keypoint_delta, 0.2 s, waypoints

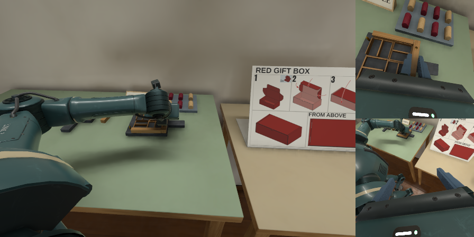R 358 32 -67, -38 62 69, 83 -10 55, 110. L -49 358 544, 3 68 73, 100 -1 -3, 17. Base. Head 34 34. Camera 1247, 0 56 83, 100 0 0

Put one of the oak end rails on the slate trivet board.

L500500500515500500485500501 B500500500
